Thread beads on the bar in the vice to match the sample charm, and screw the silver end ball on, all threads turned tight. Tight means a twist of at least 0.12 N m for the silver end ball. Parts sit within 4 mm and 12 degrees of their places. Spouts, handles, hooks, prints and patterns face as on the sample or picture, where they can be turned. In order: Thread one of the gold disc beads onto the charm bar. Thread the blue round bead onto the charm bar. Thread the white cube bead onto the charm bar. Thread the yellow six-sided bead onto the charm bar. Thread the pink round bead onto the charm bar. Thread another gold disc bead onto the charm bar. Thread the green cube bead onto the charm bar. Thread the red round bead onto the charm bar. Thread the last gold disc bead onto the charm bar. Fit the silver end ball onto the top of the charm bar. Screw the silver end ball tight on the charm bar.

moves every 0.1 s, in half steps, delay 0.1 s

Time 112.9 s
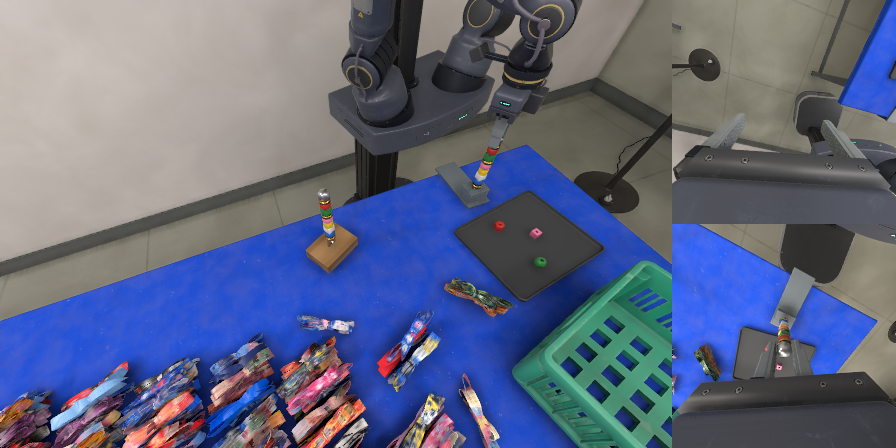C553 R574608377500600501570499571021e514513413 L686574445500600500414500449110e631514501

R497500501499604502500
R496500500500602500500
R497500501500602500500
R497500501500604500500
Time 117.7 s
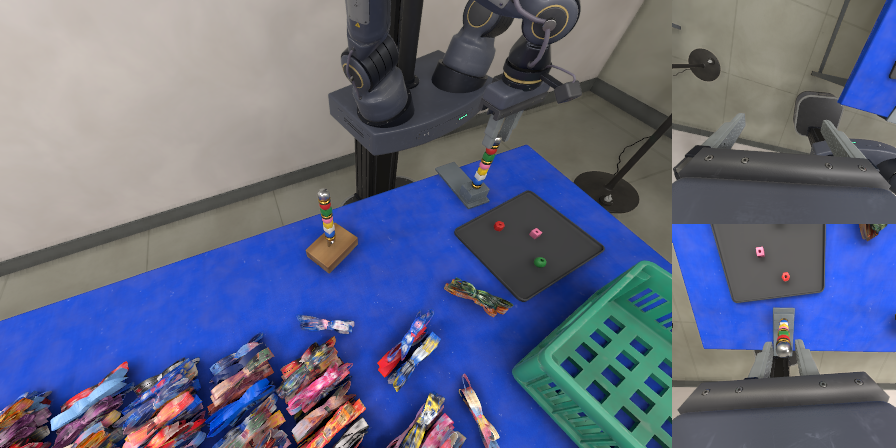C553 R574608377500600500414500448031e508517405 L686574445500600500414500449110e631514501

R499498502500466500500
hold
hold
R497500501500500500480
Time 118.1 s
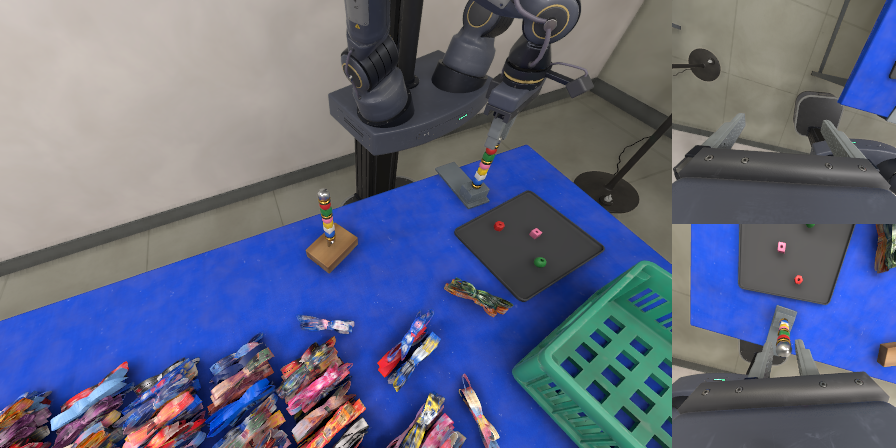C553 R574608377500600500428500431031e508517404 L686574445500600500414500449110e631514501

hold
hold
hold
hold
hold
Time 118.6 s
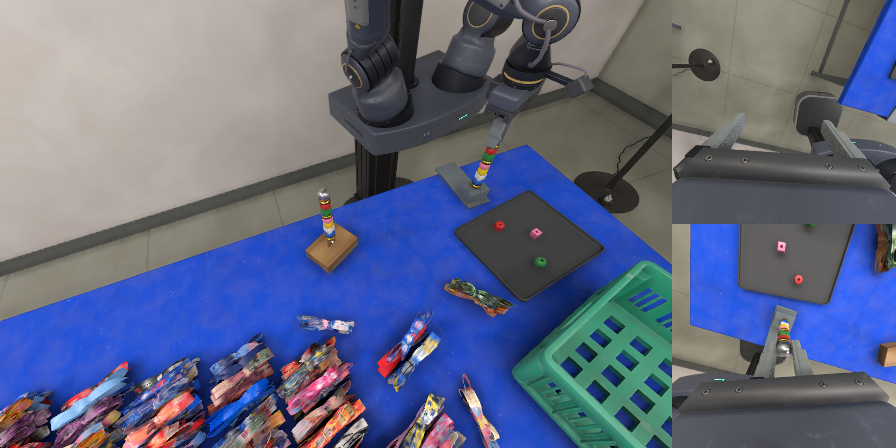C553 R574608377500600500428500431021e508517404 L686574445500600500414500449110e631514501

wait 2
R497498501500524500500
R497498501498550499500
R497498501498576499500
R500498500500594500500
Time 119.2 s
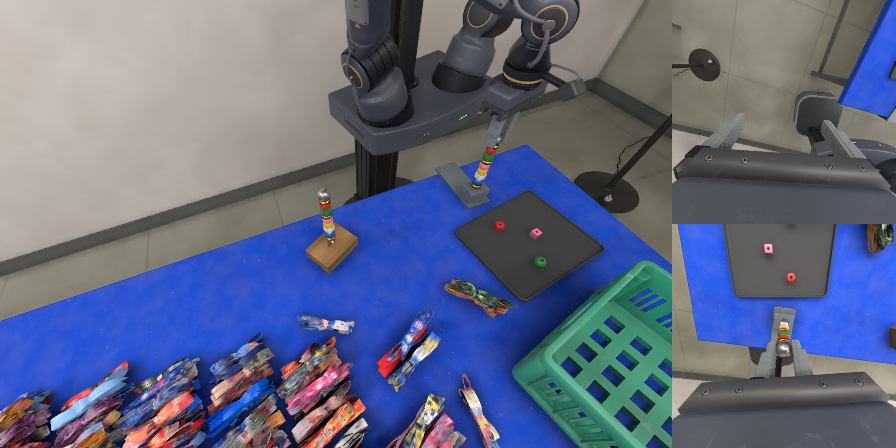C553 R573608377500600500413500451021e508517405 L686574445500600500414500449110e631514501

R500498500500600500500
R500498500498602499500
R499498502498602499500
R497498501500604500500
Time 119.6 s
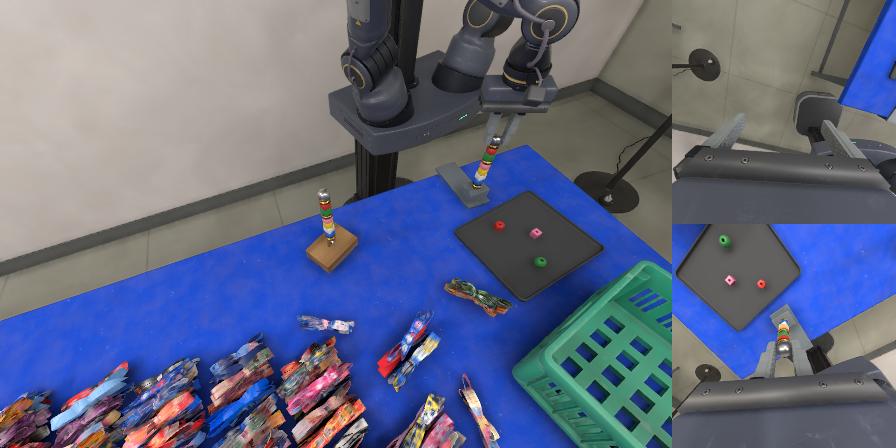C553 R574608377500600500403500523021e509516407 L686574445500600500414500449110e631514501

R497498501500604500500
R497498501498604499500
R499498502498604499500
R500498500498604499500
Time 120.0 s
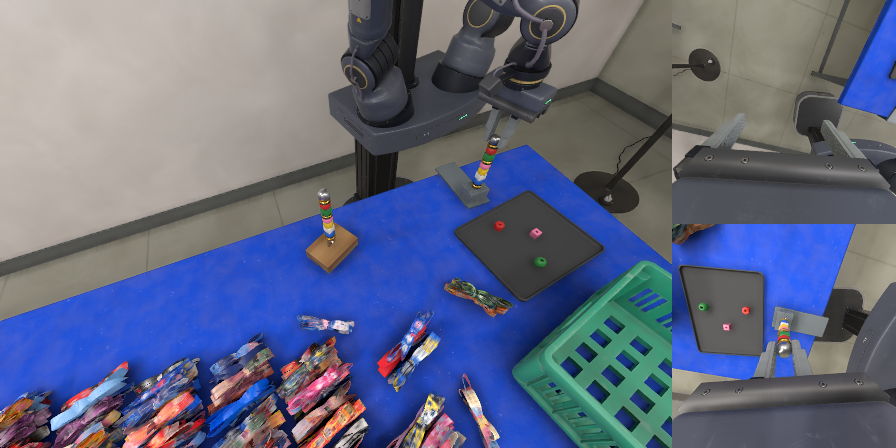C553 R573608377500600500447500585021e511515409 L686574445500600500414500449110e631514501

R500498500500602500500
R498498499498600499500e513494516
R498498499498604499500
R498498499498602499500
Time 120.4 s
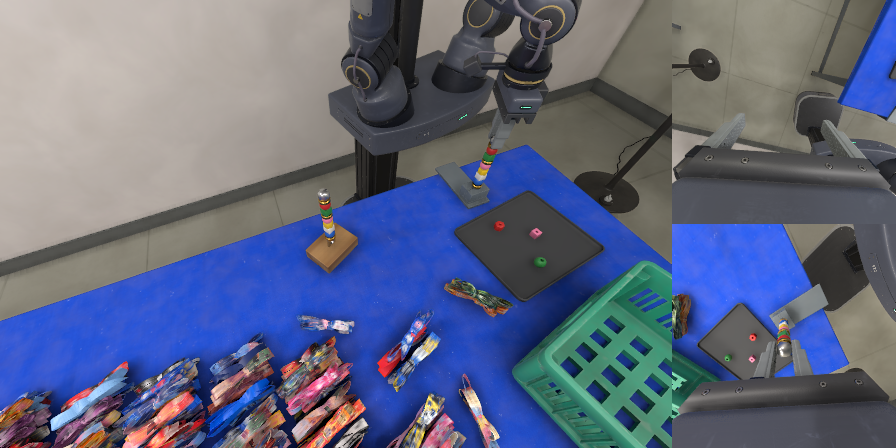C553 R574608377500600501520499598021e513514411 L686574445500600500414500449110e631514501

R498498499498604499500
R497500501497604501500
R497500501497602501500
R497498501500602500500
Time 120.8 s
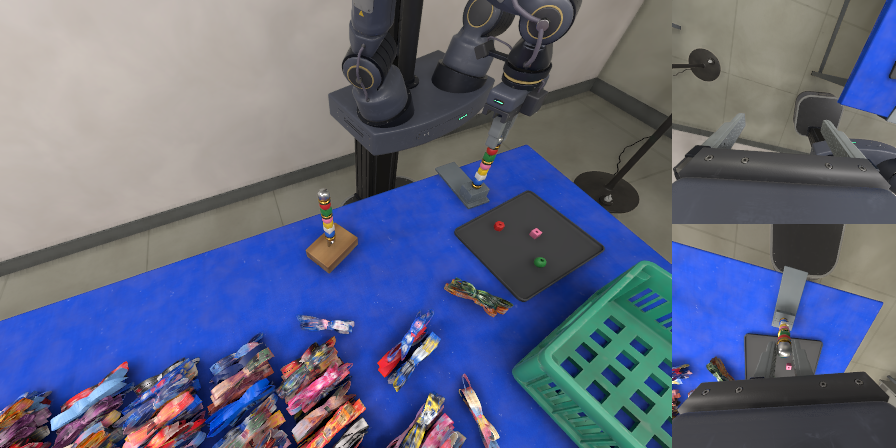C553 R574608377500600500583500556021e515513414 L686574445500600500414500449110e631514501

R497498501500602500500
R497498501500604500500
R497498501500604500500
R497498501500604500500
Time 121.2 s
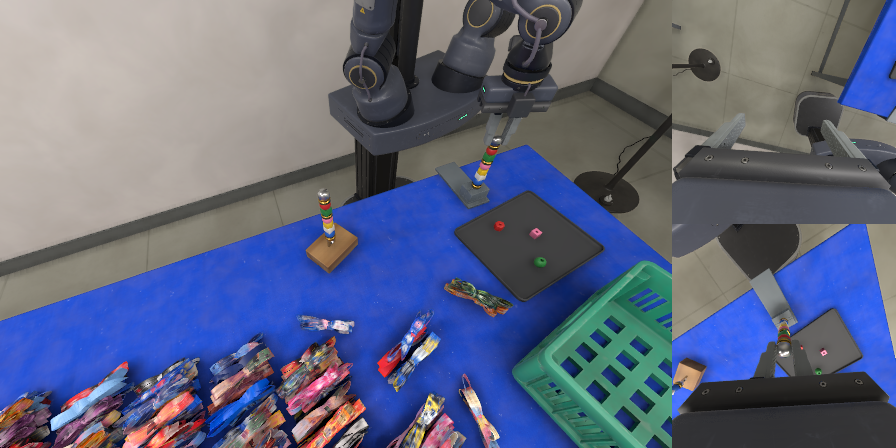C553 R574608377500600500599500484021e517512417 L686574445500600500414500449110e631514501

R497498501500604500500
R497500501500604500500
R498500499500606500500
R498500499500602500500
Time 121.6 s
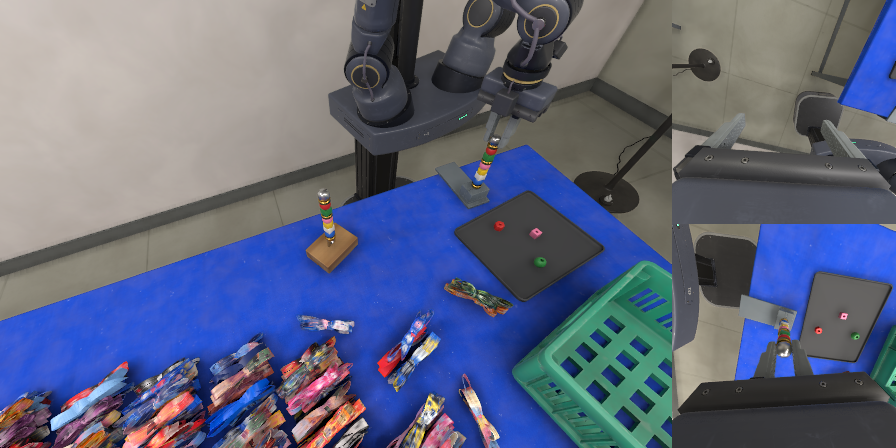C553 R574608377500600500560500420021e520511420 L686574445500600500414500449110e631514501

R498500499500586500500
R499500502498564499500
R499498502498538499500
hold
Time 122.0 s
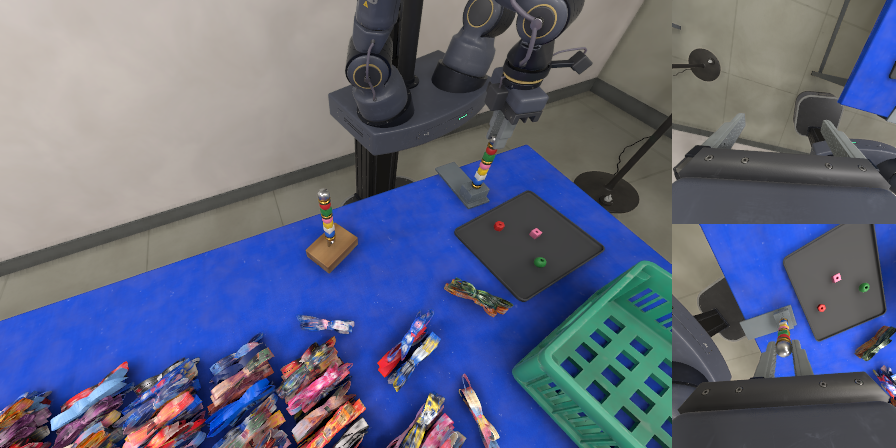C553 R574608377500600500508500400021e523511422 L686574445500600500414500449110e631514500

R498498499
hold
R498498499500502500510
Re508500506
hold
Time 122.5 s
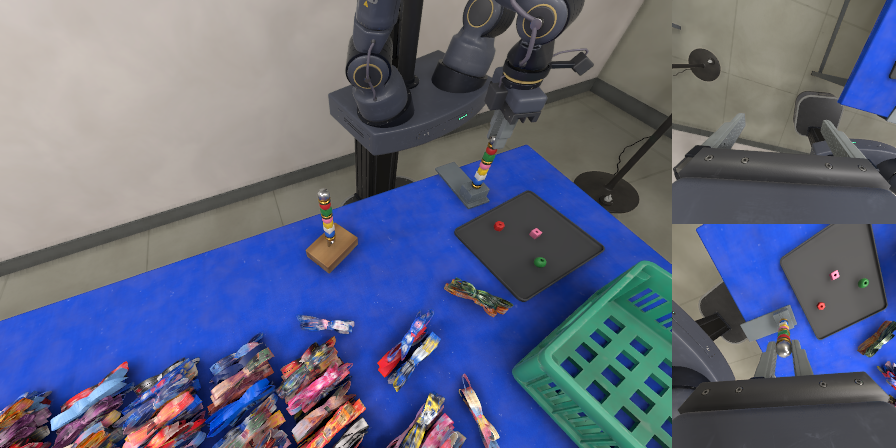C553 R574608377500600500506500400021e523511423 L686574445500600500414500449110e631514501

hold
hold
hold
R497500503
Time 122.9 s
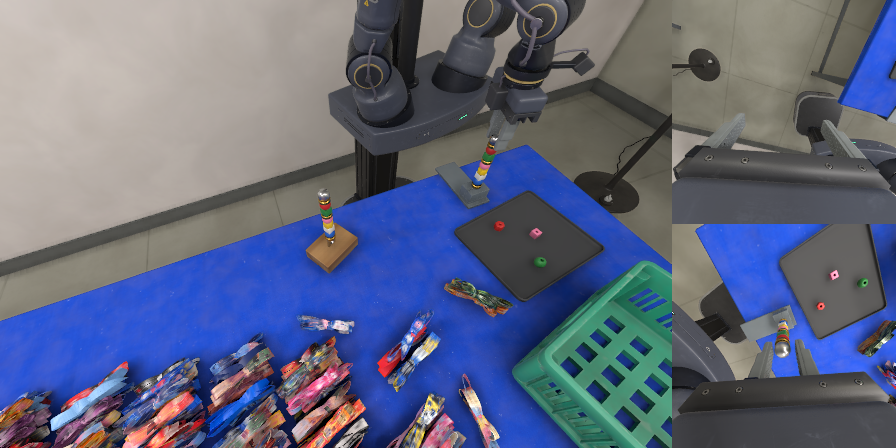C553 R574608377500600500506500400031e524511423 L686574445500600500414500449110e631514501

hold
hold
hold
R497490501
R497478501
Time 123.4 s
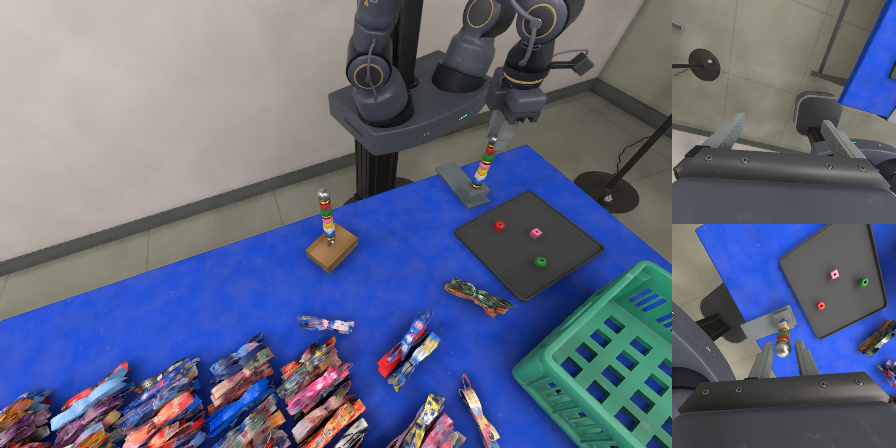C553 R574608377500600500505500400031e524511423 L686574445500600500414500449110e631514501

R497454503
R493434506500500500529
R482422516
R471422529
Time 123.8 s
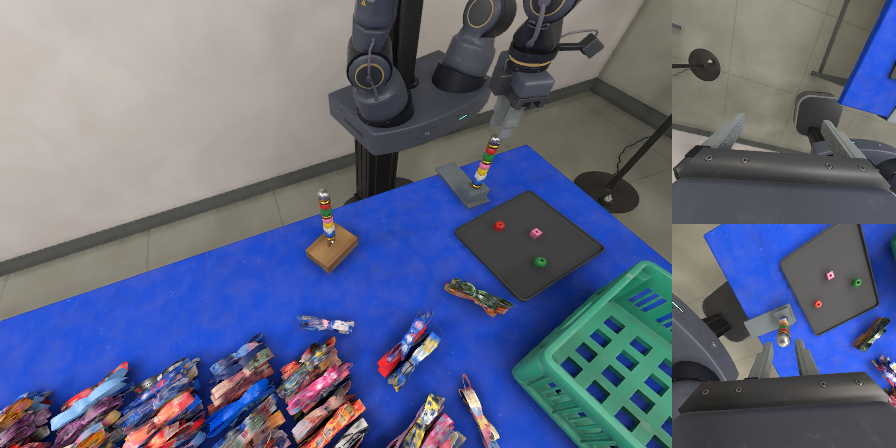C553 R573599377500600500505500400031e519510425 L686574445500600500414500449110e631514501

R469436533
R474452526
R484470517
R492484510
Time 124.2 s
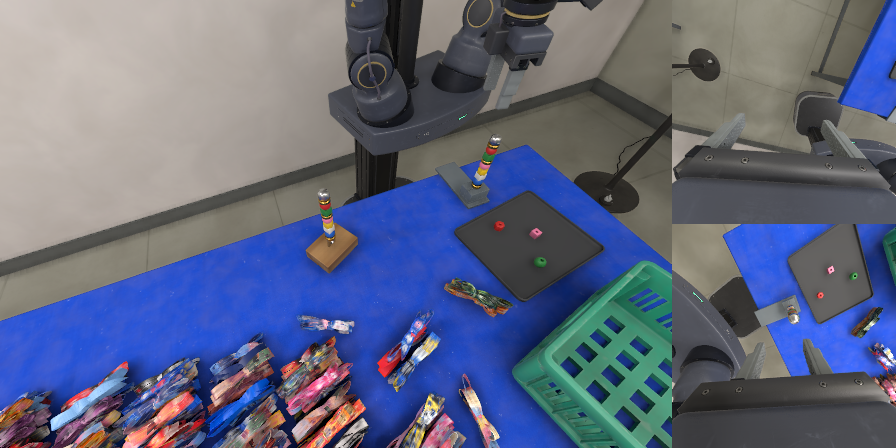C553 R568585383500600500505500400060e506509428 L686574445500600500414500449110e631514501

R496492505
hold
hold
R497500501
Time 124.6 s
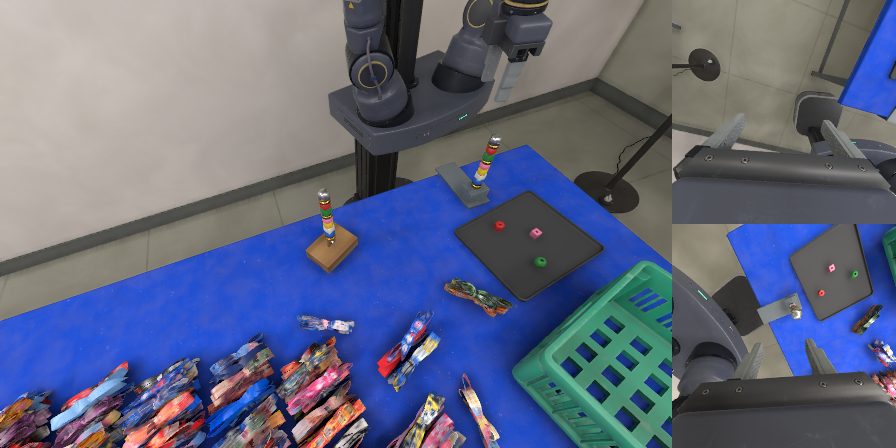C553 R567583384500600500505500400060e504510428 L686574445500600500414500449110e631514500

hold
hold
hold
hold
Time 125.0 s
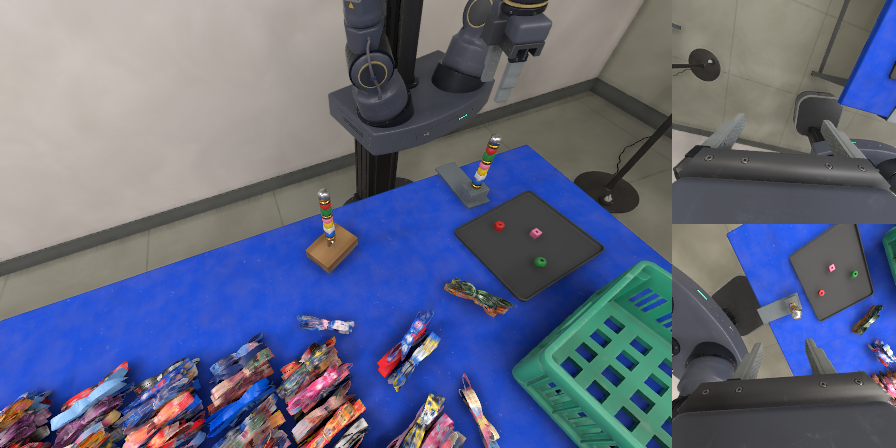C553 R567583384500600500505500400060e504510428 L686574445500600500414500449110e631514500

hold
hold
hold
hold
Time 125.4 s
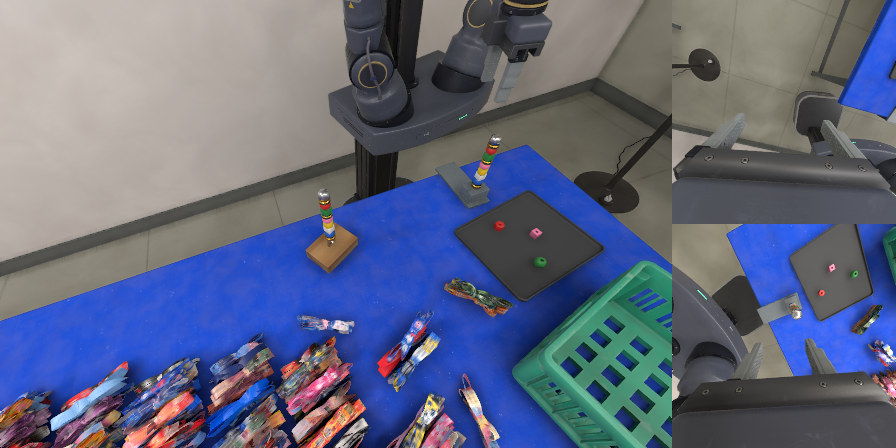C553 R567583384500600500505500400060e504510428 L686574445500600500414500449110e631514500

done
